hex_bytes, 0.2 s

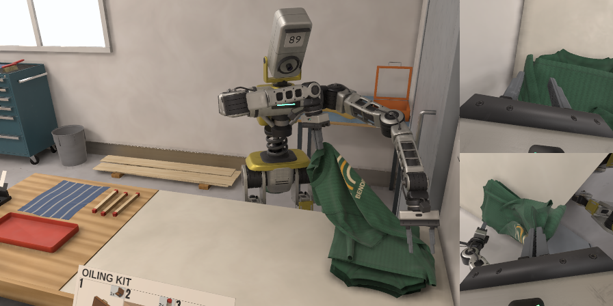R 309 596 1392, 16 96 -22, -42 27 87, 3. L 564 805 1033, 0 87 -50, -91 20 36, 49. Base. Camera 1729, -2 40 92, 100 4 0

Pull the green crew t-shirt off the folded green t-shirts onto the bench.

89C85B75B7F58158B9FFF8008008008008008008DC800800800
